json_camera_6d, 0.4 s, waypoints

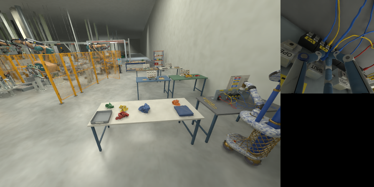R 2148 -4 2026, 3 84 55, -98 13 -14, 7, tips 0 -15 145, 7 7 144, -5 8 142. Base. Camera 1149, -4 -90 -43
{"arm": {"position": [2.148, -0.004, 2.026], "rotation": [0.183, 0.532, -0.827, -0.983, 0.126, -0.137], "gripper": 0.007, "thumb": [0.000, -0.015, 0.145], "index": [0.007, 0.007, 0.144], "middle": [-0.005, 0.008, 0.142]}, "base": [0.000, 0.000, 0.000]}

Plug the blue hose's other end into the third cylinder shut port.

{"arm": {"position": [2.148, -0.008, 2.027], "rotation": [0.184, 0.552, -0.814, -0.982, 0.129, -0.135], "gripper": 0.010, "thumb": [0.000, 0.009, 0.131], "index": [-0.014, -0.009, 0.127], "middle": [0.012, -0.007, 0.128]}, "base": [0.000, 0.000, 0.000]}
